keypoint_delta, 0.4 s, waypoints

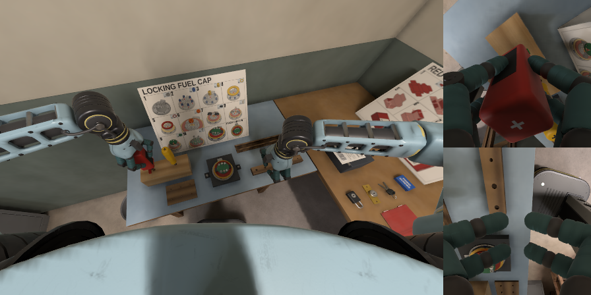R 181 520 211, 0 100 0, 27 0 -96, 13, tips 19 -15 109, 19 14 109, -19 15 109, -19 -14 109. L -270 461 223, -2 100 0, 32 0 95, 18, tips 20 17 128, 19 -17 129, -19 -19 129, -19 20 129. Base. Head 0 60. Camera 636, 0 87 50, 100 0 0

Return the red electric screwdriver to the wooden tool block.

R500500500501500496499500504t500499501i500500500m500500500r500500500 L500499500504500510497500490t500507500i500493500m500494500r500506500 B500500500
